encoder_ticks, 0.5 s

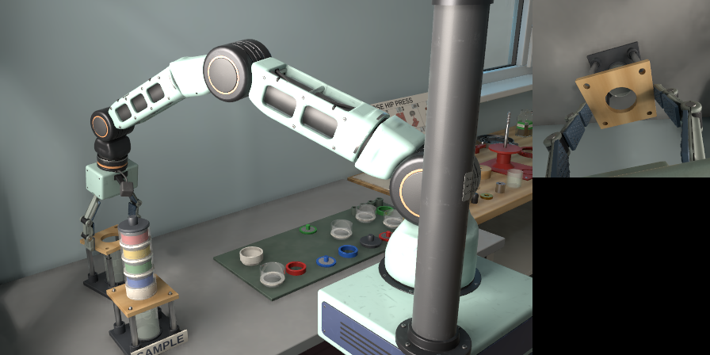R joints -22 61 -3 55 1 50 7, 711 249 907, 23 5 -97, -24 97 -1, 103. Torso joints 388. Base. Camera -412 620 1436, 76 -55 -34, -60 -80 -3
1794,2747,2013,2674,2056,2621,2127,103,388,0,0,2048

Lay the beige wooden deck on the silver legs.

1795,2761,2014,2676,2056,2605,2128,97,388,0,0,2048
